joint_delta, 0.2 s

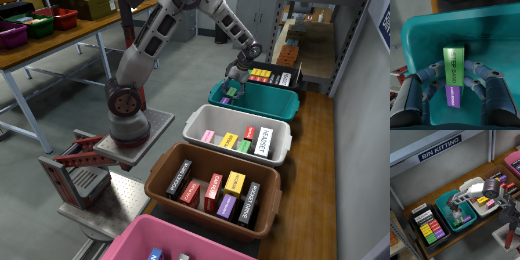R joints -46 32 102 14 57 39, 582 406 110, -26 1 -97, 97 -2 -26, 31, tips 18 -24 146, 18 23 146, -18 24 146, -18 -23 146. Torso joints 448. Base. Camera 836 -613 731, -31 70 -64, 92 40 0

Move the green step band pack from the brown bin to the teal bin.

R500509507503484496485t500509498i500487497m500488497r500512497 B500500500
